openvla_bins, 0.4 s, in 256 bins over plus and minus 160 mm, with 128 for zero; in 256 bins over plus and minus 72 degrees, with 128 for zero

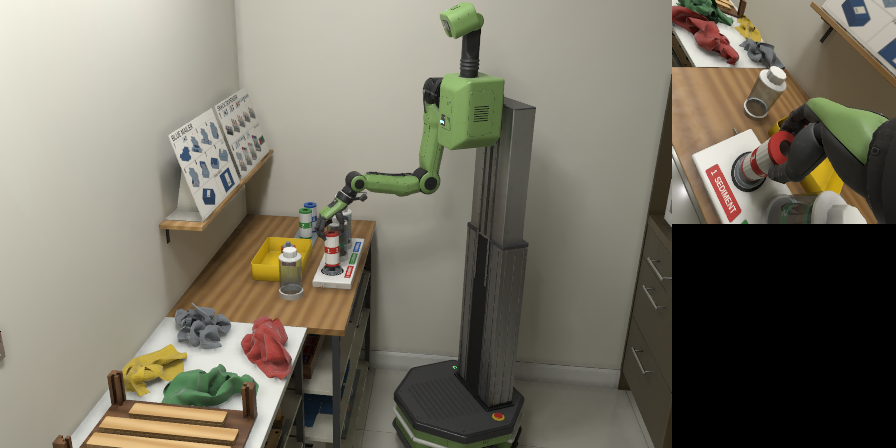R -19 43 2528, 0 93 37, -94 13 -32, 48, tips 15 12 124, 24 75 126, 7 75 125, -10 43 56. Base. Camera 1141, -1 -93 -37

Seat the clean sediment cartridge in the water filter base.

128 131 131 128 128 128 87 128 128 128 128 128 128 128 128 128 128 128 128 128 128 128
